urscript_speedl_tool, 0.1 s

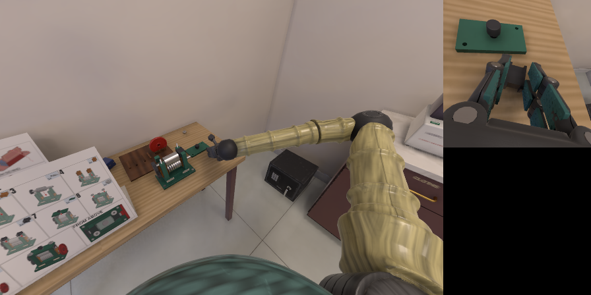R -51 538 604, -32 65 69, 91 0 42, 29. Camera 1360, 0 65 76, 100 0 0

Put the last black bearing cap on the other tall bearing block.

speedl(in_tool([0.122, -0.005, -0.102, 0.07, 0.00, -0.05]), a=5)
rq_move(213)
